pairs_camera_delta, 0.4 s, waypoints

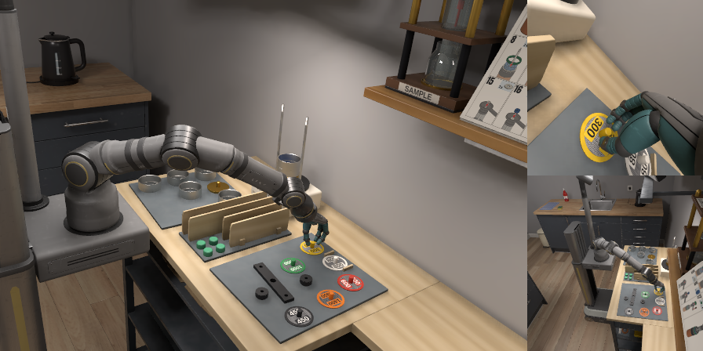R 142 189 1437, -8 90 44, 85 -17 50, 19, tips 13 23 104, 20 56 105, 5 55 106. Base. Camera 1663, 8 -89 -44

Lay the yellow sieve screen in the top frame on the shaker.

position x=-1 y=+6 z=+4 grip=-14 thumb thumb_x=+0 thumb_y=+6 thumb_z=+0 index index_x=+0 index_y=-8 index_z=+0 middle middle_x=+0 middle_y=-9 middle_z=+0 | base forward=+0 left=+0 turn_left=+0.0
